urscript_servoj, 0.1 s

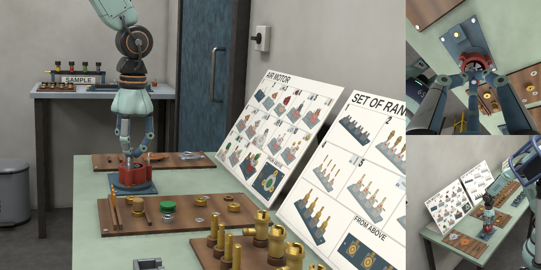R joints -4 13 126 -1 33 63, 361 29 79, -1 0 -100, 53 -85 -1, 4, tips 0 -9 146, 9 6 147, -9 5 146. Torso joints 277. Base. Camera 225 -1052 364, 27 94 -22, 96 -26 4
servoj([-0.0761, 0.2310, 2.2008, -0.0124, 0.5824, 1.0967])
rq_move(247)
set_thumb([0.000, -0.009, 0.146])
set_index([0.009, 0.006, 0.147])
set_middle([-0.009, 0.005, 0.146])
set_torso([0.277])
set_base([0.000, 0.000, 0.0000])

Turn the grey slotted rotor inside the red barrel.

servoj([-0.0760, 0.2285, 2.2008, -0.0123, 0.5849, 1.1001])
rq_move(255)
set_thumb([0.000, -0.006, 0.145])
set_index([0.005, 0.003, 0.145])
set_middle([-0.004, 0.004, 0.144])
set_base([0.000, 0.000, -0.0001])
